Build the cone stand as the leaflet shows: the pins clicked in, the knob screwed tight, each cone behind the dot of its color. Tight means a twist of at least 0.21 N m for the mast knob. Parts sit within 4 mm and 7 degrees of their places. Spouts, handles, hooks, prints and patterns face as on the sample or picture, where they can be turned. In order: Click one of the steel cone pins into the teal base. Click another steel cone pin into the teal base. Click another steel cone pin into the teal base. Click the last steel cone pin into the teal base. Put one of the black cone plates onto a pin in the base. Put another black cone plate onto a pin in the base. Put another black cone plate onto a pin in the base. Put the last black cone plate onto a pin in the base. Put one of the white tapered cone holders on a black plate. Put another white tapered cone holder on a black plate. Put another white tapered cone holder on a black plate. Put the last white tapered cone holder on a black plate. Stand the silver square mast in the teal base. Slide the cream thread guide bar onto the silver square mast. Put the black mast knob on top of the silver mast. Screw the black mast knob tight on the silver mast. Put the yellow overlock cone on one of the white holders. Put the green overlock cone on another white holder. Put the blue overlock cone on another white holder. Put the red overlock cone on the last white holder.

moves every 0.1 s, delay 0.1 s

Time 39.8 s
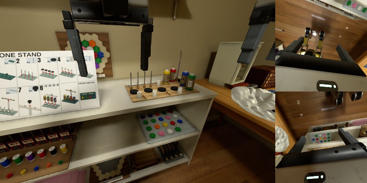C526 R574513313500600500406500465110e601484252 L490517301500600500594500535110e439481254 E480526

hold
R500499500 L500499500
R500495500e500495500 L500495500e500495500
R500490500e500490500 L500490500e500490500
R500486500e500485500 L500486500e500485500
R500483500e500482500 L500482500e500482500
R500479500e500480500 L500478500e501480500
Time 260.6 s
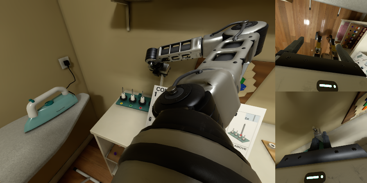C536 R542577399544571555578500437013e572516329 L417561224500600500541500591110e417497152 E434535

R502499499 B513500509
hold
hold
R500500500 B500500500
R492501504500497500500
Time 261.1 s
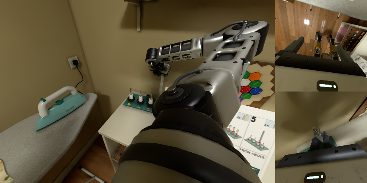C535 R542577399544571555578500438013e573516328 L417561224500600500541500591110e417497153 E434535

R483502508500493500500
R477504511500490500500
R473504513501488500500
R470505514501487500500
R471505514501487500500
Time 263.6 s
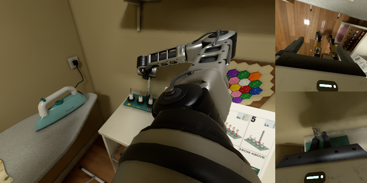C535 R522587408526570566593500464013e565522337 L417561224500600500541500591110e417497152 E434535

R500510500
R500510500
R500508499
R500505499
hold
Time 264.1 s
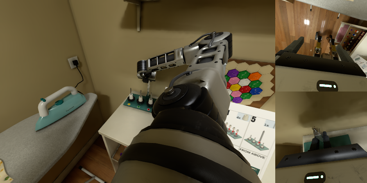C535 R522592408526570566593500464013e564523338 L417561224500600500541500591110e417497152 E434535

hold
hold
R500500500500499500517
hold
hold
hold
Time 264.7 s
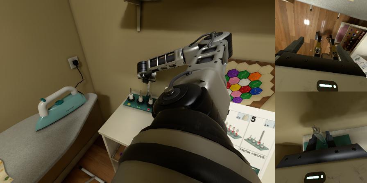C535 R522592408525570567594500465030e564523338 L417561224500600500541500591110e417497153 E434535

R499497497
R497491492
R494484486
R492478481
R495477482499501500500
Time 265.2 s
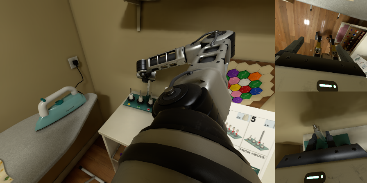C535 R520587403525570567594500465030e566521336 L417561224500600500541500591110e417497152 E434535

R500479487e508498493
R508485486498503501500
R517491479495506502500
R524495478494508503506
R528498486493509503500
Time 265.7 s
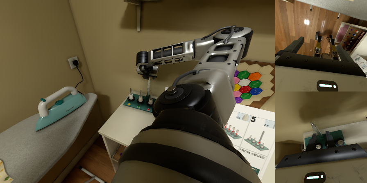C535 R524579393528574561591500458030e573517329 L417561224500600500541500591110e417497153 E434535

R529500499493509503500
R527500511494508504500
R522499515495506503500
R516499512496505502500
R509500507
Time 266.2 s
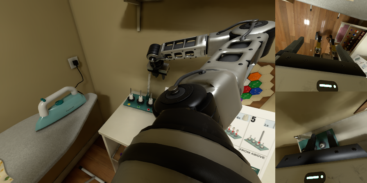C535 R537578395531582549584500446036e576515325 L417561224500600500541500591110e417497153 E434535

hold
R501500501500500500500
hold
hold
hold
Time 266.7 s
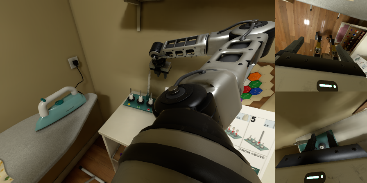C535 R540578397531583547583500444036e576515325 L417561224500600500541500591110e417497153 E434535

hold
hold
hold
B498500497
B493500489
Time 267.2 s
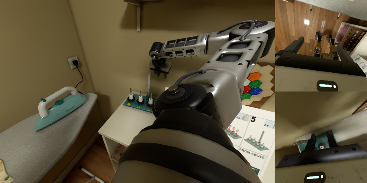C535 R540578397531583547583500444036e576515325 L417561224500600500541500591110e417497153 E434535

B486500477
R503500499 B479501465
B472501455
L501500500 B467502446
R501499500 B462502438
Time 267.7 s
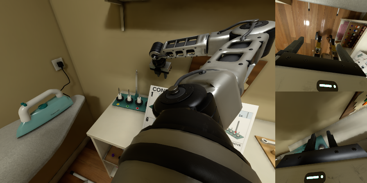C536 R540578397531583547583500444036e576515325 L417561224500600500541500591110e417497152 E434535

R501499500 B459502432
R501500500500501500500 L501499500 B456503427
R501500499 B455504425
L500500500 B455503425
B456503427
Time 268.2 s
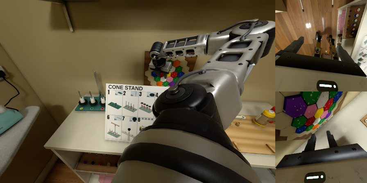C536 R540578397531583546583500444036e581515322 L417561224500600500541500591110e417497155 E434535

B458503430
R499500500 B461502436
B465502443
B471502452
L499500499 B477501462
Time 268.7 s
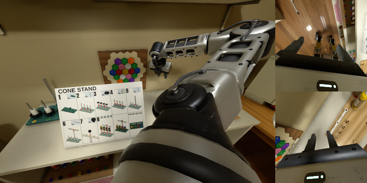C536 R540578397531583546583500444036e578515323 L417561224500600500541500591110e417497154 E434535

R498500500 B484500473
R498500501 B491500485
R497500501500499500500 L499501500
hold
hold
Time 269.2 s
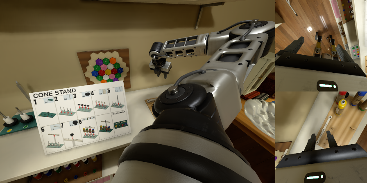C535 R540578397531583547583501444036e575515325 L417561224500600500541500591110e417497153 E434535

hold
hold
hold
hold
R502506501498503501500
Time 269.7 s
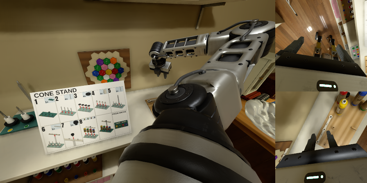C535 R540578397531583547583501445036e576515325 L417561224500600500541500591110e417497153 E434535

R503513503496506503500
R505520505494509505500
R506526506492511507500
R507529506491513508500
R507530507492513508500
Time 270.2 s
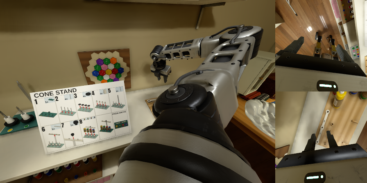C535 R543590400529591530572500430036e572519331 L417561224500600500541500591110e417498153 E434535

R507530507492513508500
R506530507492514509500
R506530507493514510500
R505530507494513510500
R505530507494513510500
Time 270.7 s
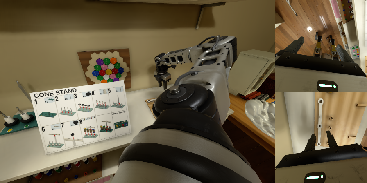C535 R546607404517598510551500414036e566526338 L417561224500600500541500591110e417497153 E434535

R505529508495514511500
R505529508496513510500
R505527507496511509500
R503522505498507506500
R501517503500503503500
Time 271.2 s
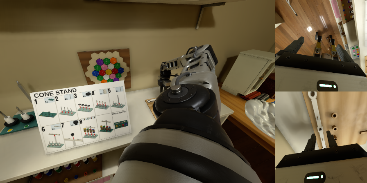C536 R549622407501600500531500405036e558534344 L417561224500600500541500591110e417497152 E434535

R501509501500501501500
hold
R500500499
hold
R500500500
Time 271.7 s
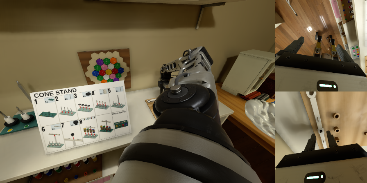C535 R549625408500600500530500405036e556535345 L417561224500600500541500591110e417497153 E434535

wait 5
R499501500
hold
hold
hold
R500506500
R500513500
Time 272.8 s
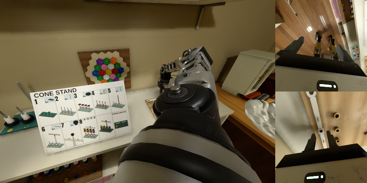C535 R548625408500600500530500405036e555536345 L417561224500600500541500591110e417497153 E434535

R500516500
R500516500
R500513500
R500509500
hold
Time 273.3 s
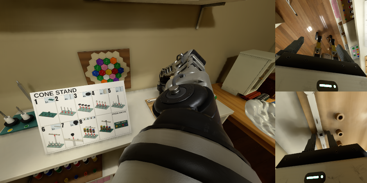C535 R548633407500600500530500405036e551539347 L417561224500600500541500591110e417497153 E434535

R500501500
hold
R500500500500500500463
hold
hold
hold
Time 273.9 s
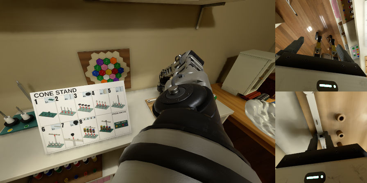C535 R549634408500600500530500405021e551539347 L417561224500600500541500591110e417497153 E434535

hold
hold
R500490500
R500479499500501500500
R499467497500503500500
R497457495499504500500e526485485
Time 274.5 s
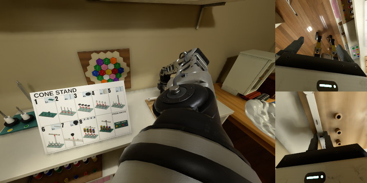C535 R548627407500600500529500404021e554537346 L417561224500600500541500591110e417497153 E434535

R496451492500506500500e528484482
R495450489500509500500e525484482
R494450487500511500500
R492452485499512500500
R492454484499513500500
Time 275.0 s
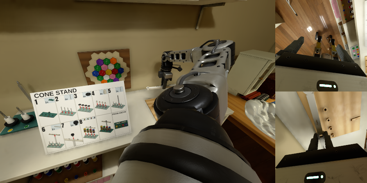C535 R545598401501600500511500401021e569526335 L417562224500600500541500591110e417498153 E434535

R491454483500513501500
R491454483500514501500e510489488
R492455483499514500500e508492489
R492459485499512500500
R493464487499511500500
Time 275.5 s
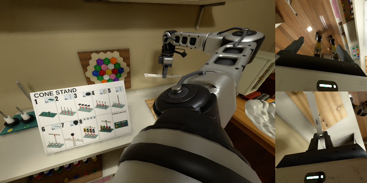C535 R541572392500600500486500401021e575519328 L417561224500600500541500591110e417497153 E434535

R495474490500508500500
R496483493500505501500
R498492497
hold
hold
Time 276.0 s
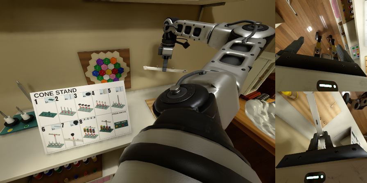C535 R539564389500600500477500403021e575517326 L417561224500600500541500591110e417497153 E434535

hold
B501500501
B504500506
B510500515
B517500527
R497500500500500499500 B523501538
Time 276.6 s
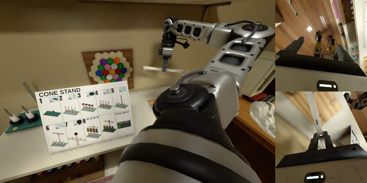C535 R539564389499600500477500403021e575517327 L417561224500600500541500591110e417498153 E434535

B529502547
L499500499 B534502555
B539502562
R498500501 B543502568
B545503573
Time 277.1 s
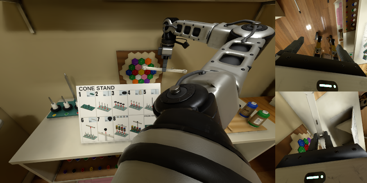C535 R539564389500600500477500403021e580517324 L417561224500600500541500591110e417498154 E434535

L499501499 B547503576
B547504577
B547504576
B546503574
B543502570
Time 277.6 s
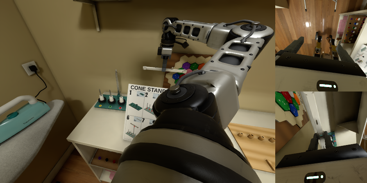C535 R538564389500600500477500403021e575517327 L417562224500600500541500591110e417498152 E434535

B539502564
B535502557
R501499499 B531502550
L501500500 B526501541
R502500499 B519501530
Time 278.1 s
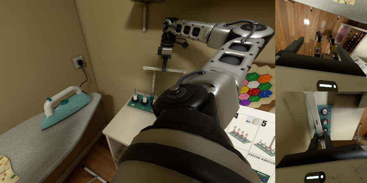C535 R539564389501600500477500403021e575517327 L417562224500600500541500591110e418498152 E434535

B512500519
L502499500 B505500509
R502499500 L501499501
hold
hold
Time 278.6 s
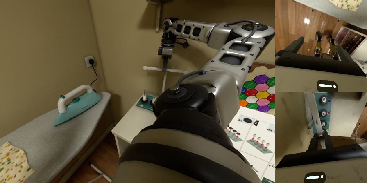C535 R539564389500600500477500403021e575517327 L417561224500600500541500591110e417498153 E434535

hold
R502502504500502500500
R505504508500505500500
R507506512500508500500
R508507516500510500500
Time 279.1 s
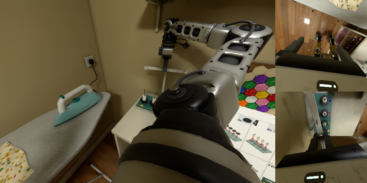C535 R541565392500600500470500405021e574517328 L417561224500600500541500591110e417498153 E434535

R509507517500510499500
R509507515500509499500
R507505511501507500500
R504503508501505500500
R502502504
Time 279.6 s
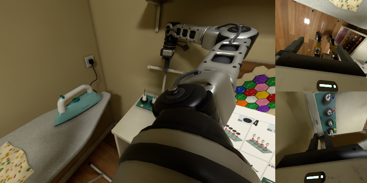C535 R545569399500600500456500410021e571518332 L417561224500600500541500591110e417498153 E434535

hold
hold
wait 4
R501499500
hold
hold
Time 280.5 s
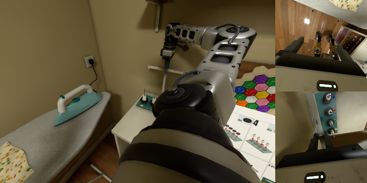C535 R545569399501600500456500410021e570519332 L417561224500600500541500591110e417498153 E434535

hold
R500504500
R500509501
R500510501
R500509500
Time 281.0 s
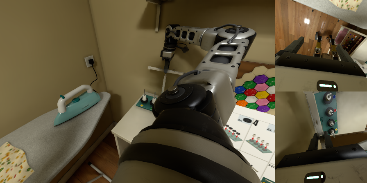C535 R545572400501600500456500410021e571519332 L417561224500600500541500591110e417498153 E434535

R500509500
R500509500
R500509500
R500507500
R500504500
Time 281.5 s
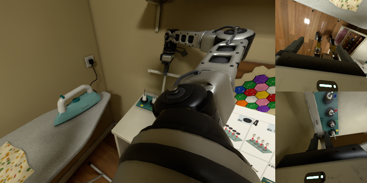C535 R545577400501600500456500410021e571520332 L417561224500600500541500591110e417498153 E434535

hold
hold
R500500500500500500510
R500500500500500500509
hold
hold
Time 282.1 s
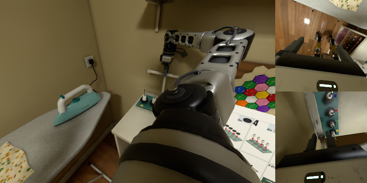C535 R545577400500600500456500410030e571520332 L417561224500600500541500591110e417498153 E434535

R500498500
R500490500
R500481499e500499500
R501479495500496500500e502499499
R501481491500492500507
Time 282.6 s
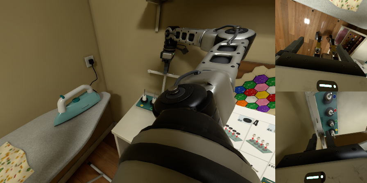C535 R545570399500600500458500409030e571519331 L417561224500600500541500591110e417498153 E434535

R501488487500487500500
R500496483499483500500
R501500482499482500500
R501500482500482500500
R501500481500482500500
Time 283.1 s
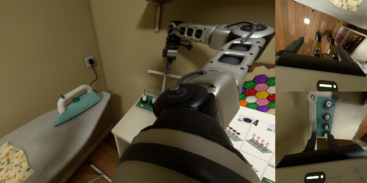C535 R546567391501600500484500401037e575517326 L417561224500600500541500591110e417497153 E434535

R501501481500482500500
R501501483500483500500
R500500485499485500500e508503490
R500500489499489500500
R501501493500493500500
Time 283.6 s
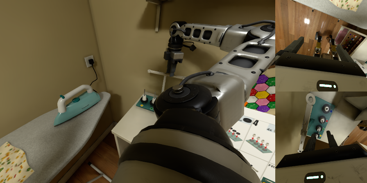C535 R546567382501600500516500401037e581517319 L417561224500600500541500591110e417497153 E434535

hold
R500500499
hold
hold
B498500499
B493500497
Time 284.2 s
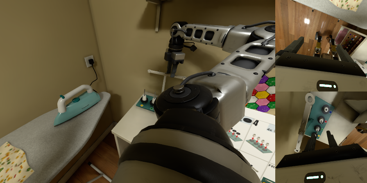C535 R546567380501600500520500402037e582517318 L417561224500600500541500591110e417497153 E434535

B487500493
B480500489
B473500486
B467501483
B461501480
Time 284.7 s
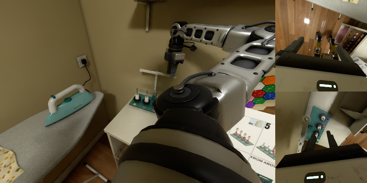C536 R547568380501600500519500402037e580517319 L417561224500600500541500591110e416497153 E434535

B456501477
B451501474
B446501472
B442502470
R501499499 B438502468
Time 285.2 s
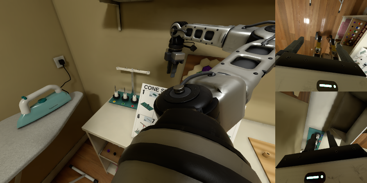C536 R547568380501600500519500402037e582517317 L417561224500600500541500591110e417497153 E434535

R501499499 L500500500 B435502466
B433502465
B431502464
B430503463
B430503463
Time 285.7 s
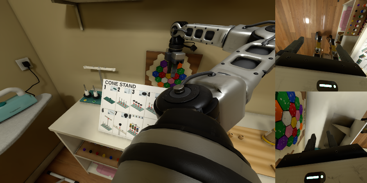C536 R547567380501600500519500402037e582517317 L417561224500600500541500591110e417497153 E434535

B430502463
L500500500 B431502464
B432502465
B434502466
B437502467
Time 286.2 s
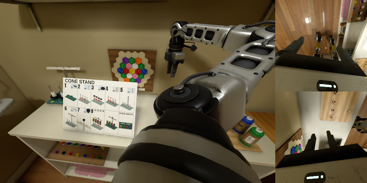C535 R547567380501600500519500402037e582517317 L417561224500600500541500591110e417497153 E434535

B440502468
B444502470
B449501473
R499500500 B454501476
B459501479
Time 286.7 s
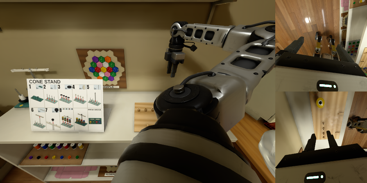C535 R547567380500600500519500402037e582517317 L417561224500600500541500591110e417497153 E434535

B465501482
R498500500 L499500499 B471500485
B478500488
B484500491
B491500495
